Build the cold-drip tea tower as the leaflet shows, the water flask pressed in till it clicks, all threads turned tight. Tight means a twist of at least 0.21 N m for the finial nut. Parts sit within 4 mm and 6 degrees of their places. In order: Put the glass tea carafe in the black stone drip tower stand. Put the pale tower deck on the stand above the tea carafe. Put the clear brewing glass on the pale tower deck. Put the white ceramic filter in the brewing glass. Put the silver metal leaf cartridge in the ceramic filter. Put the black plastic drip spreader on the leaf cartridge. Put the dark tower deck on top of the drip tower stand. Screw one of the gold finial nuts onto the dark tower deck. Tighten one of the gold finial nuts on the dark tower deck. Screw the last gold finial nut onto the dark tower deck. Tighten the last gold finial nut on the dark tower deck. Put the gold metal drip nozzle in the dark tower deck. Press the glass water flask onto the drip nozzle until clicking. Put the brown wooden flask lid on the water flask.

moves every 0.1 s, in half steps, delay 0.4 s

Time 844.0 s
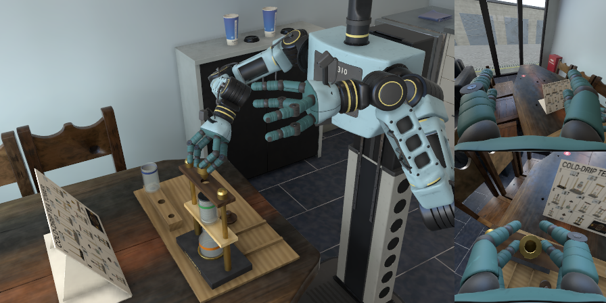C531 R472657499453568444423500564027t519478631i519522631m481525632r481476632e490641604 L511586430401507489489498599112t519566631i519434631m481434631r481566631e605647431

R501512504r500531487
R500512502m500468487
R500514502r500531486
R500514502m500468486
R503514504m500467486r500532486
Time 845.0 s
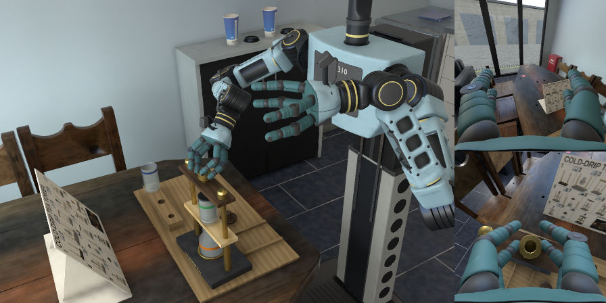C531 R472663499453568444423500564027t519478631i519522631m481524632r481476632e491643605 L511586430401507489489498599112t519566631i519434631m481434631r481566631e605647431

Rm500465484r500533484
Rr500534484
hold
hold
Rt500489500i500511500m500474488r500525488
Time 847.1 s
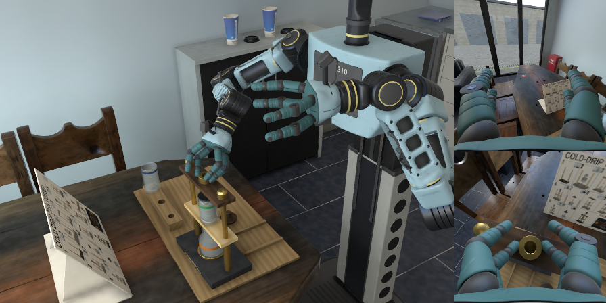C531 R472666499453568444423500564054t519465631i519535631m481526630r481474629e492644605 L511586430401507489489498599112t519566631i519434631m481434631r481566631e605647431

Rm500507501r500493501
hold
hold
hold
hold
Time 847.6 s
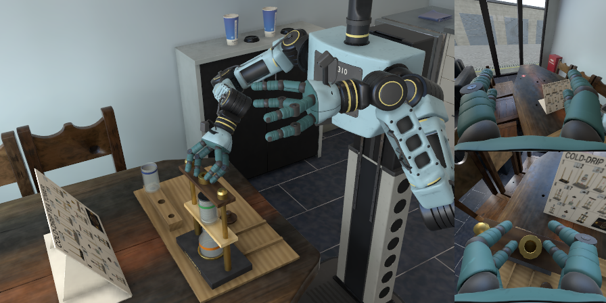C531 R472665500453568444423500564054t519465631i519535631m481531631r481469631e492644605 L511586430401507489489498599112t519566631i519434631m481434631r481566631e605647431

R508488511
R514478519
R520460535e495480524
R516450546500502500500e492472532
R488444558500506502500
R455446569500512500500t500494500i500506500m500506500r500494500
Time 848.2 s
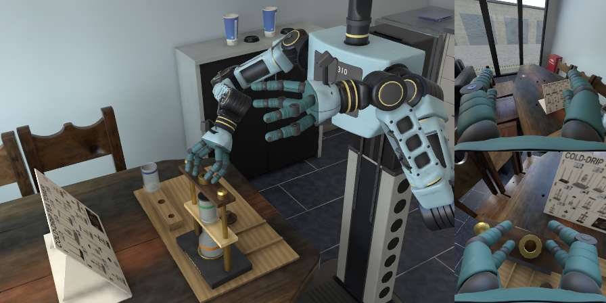C531 R473665500453568444423500564054t519465631i519535631m481535631r481465631e492644605 L511586430401507489489498599112t519566631i519434631m481434631r481566631e605647431

R423458583500518500500t500490500i500510500m500510500r500490500
R408472597500522500500
R404494608500526500500e524464587
R408512615500528502500e533466589
R414532618500530502500e538468586
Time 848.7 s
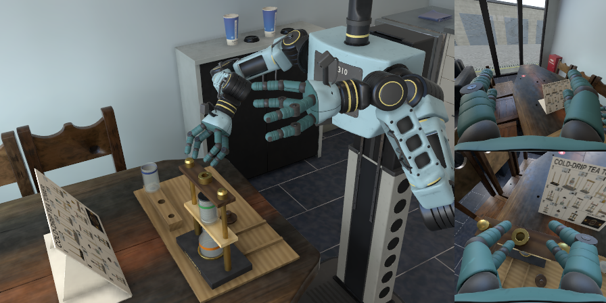C531 R471655510451568445426500567060t519462631i519538631m481537632r481463631e491639612 L511586430401507490489498599112t519566631i519434631m481434631r481566631e605647431

R421544619500530502500e541470579
R427556618500530502500e542468573
R431566619500530500500e542472563
R437572617500530500500e540474555
R441578617500530500500
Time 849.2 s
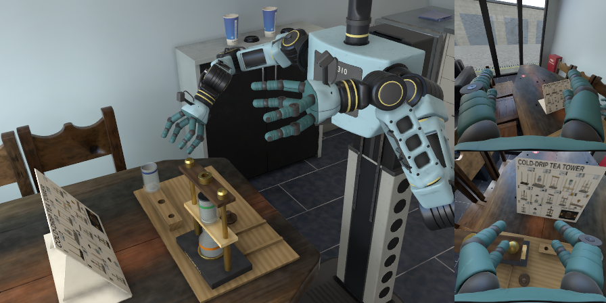C531 R452656531442567454438500579074t519455631i519545631m481544631r481456631e496632629 L511586430401507490489498599112t519566631i519434631m481434631r481566631e605647431

R444582614500530502500
R448586613500528502500
R452590610500528502500
R454592610500528502500
R455594607500528500500
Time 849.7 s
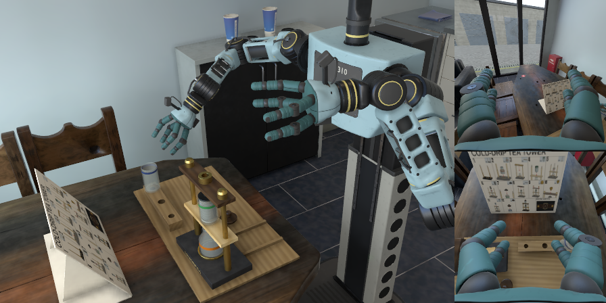C531 R438670554434567467456501590074t519455631i519545631m481545631r481455631e504627642 L511586430401507490489498599112t519566631i519434631m481434631r481566631e605647431

R457594605502528500500
R460592590502524500500
R466586571502518502500
R476568544500512502500
R486548521
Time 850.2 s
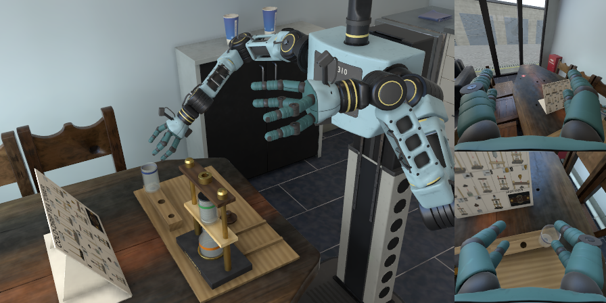C531 R428688576428567480473501596074t519455631i519545631m481545631r481455631e508626646 L511586430401507490489498599112t519566631i519434631m481434631r481566631e605647431

R493526508
hold
hold
hold
R502498500
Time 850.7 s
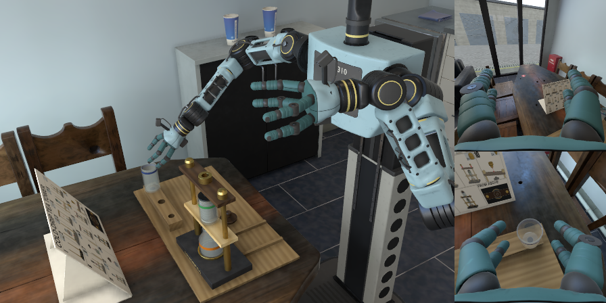C531 R422703587427567487483500599074t519455631i519545631m481545631r481455631e509631645 L511586430401507490489498599112t519566631i519434631m481434631r481566631e605647431

hold
hold
hold
R502498498
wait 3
R500508498
R495520497
R489544496
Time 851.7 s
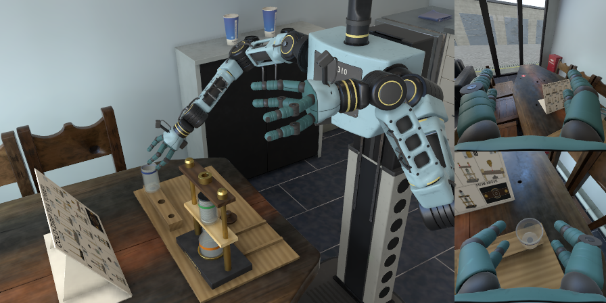C531 R421703587426567488483500599074t519455631i519545631m481545631r481455631e509632644 L511586430401507489489498599112t519566631i519434631m481434631r481566631e605647431

R483562495e501560467
R481572496e506572462
R481568496e510572461
R487552499500502500500e510556467
R492534500e507540476
R498518500e505524487
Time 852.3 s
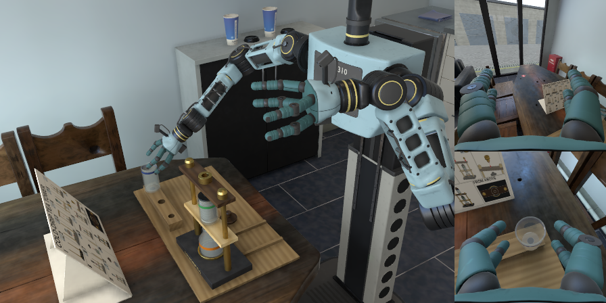C531 R419709586426567488483500599074t519455631i519545631m481545631r481455631e508637641 L511586430401507489489498599112t519566631i519434631m481434631r481566631e605647431

Re503512493
R502502500500500500500
Rt500506500i500494500m500495500r500505500
Rt500512500i500488500m500489500r500511500
Rr500511500
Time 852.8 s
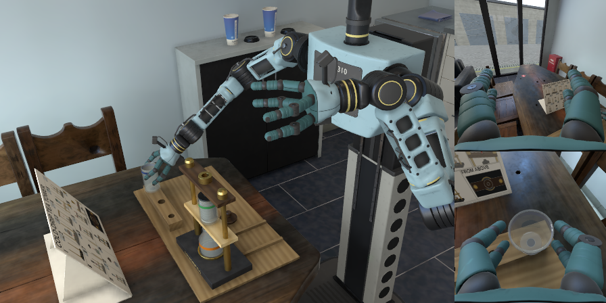C531 R416719586427567488484500599074t519455631i519545631m481545631r481455631e510647636 L511586430401507489489498599112t519566631i519434631m481434631r481566631e605647431

Rt500512500i500488500m500489500r500511500
Rt500503499i500495499m500495499r500505499
Rt500513497i500479495m500480495r500520495
Rt500525492i500461486m500462486r500537486
Rt500533487i500451476m500452477r500547477
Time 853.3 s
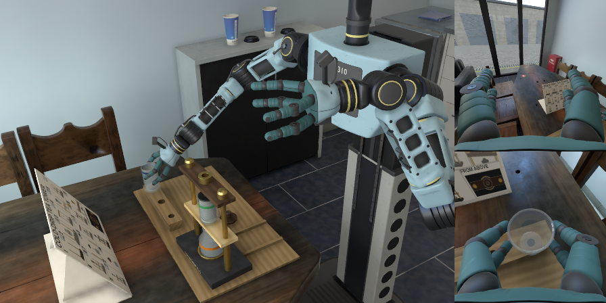C531 R416719585427567488484500599056t519464631i519536631m481537632r481463631e510648635 L511586430401507489489498599112t519566631i519434631m481434631r481566631e605647431

hold
Ri500454477
hold
R500498500
hold
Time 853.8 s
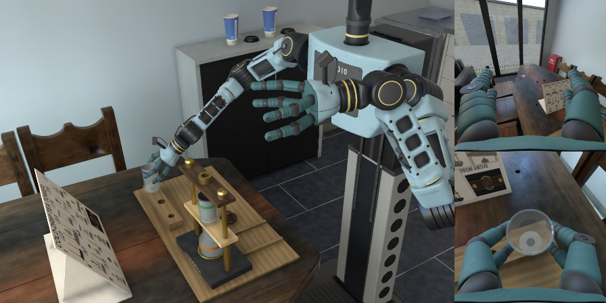C531 R417719585427567488484500599046t519469630i519531631m481532631r481469630e510647635 L511586430401507489489498599112t519566631i519434631m481434631r481566631e605647431

hold
R500484500e505502503
R500466500e508500509
R504434497e512490520
R507402492e508472529
R516382480500498500500
R524368466500496500500
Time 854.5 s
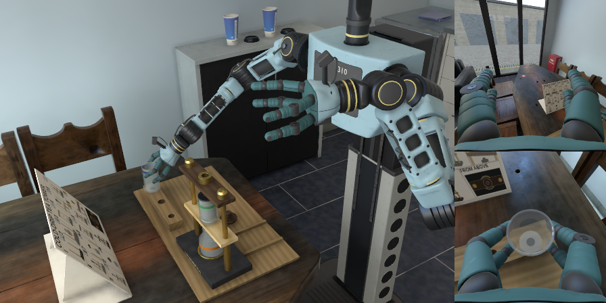C531 R417719585427567488484500599046t519470630i519531631m481532631r481469630e510647636 L511586430401507489489498599112t519566631i519434631m481434631r481566631e605647431

R534370448500492500500
R543374434500492500500
R550384424500490500500
R555388419500490500500
R558392414500488500500
